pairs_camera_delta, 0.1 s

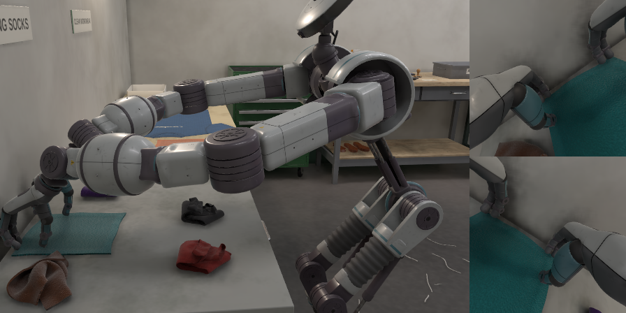R -551 164 1343, 0 95 30, -99 4 -12, 48, tips 22 24 153, 30 92 154, 6 92 154. L -538 219 1156, -3 95 30, 100 2 3, 44, tips 21 -24 153, 30 -92 155, 6 -86 154. Base. Camera 1394, 1 -95 -30

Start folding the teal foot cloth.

R: position x=-2 y=+8 z=+2 rotation rx=-0.1 ry=-0.1 rz=+0.1 grip=+1 thumb thumb_x=+0 thumb_y=+0 thumb_z=+0 index index_x=+0 index_y=+0 index_z=+0 middle middle_x=+0 middle_y=+0 middle_z=+0 | L: position x=-4 y=+10 z=+3 rotation rx=+0.2 ry=+0.6 rz=-1.3 grip=+5 thumb thumb_x=+0 thumb_y=+0 thumb_z=+0 index index_x=+0 index_y=+0 index_z=+0 middle middle_x=-1 middle_y=-10 middle_z=+0 | base forward=+0 left=+0 turn_left=+0.0
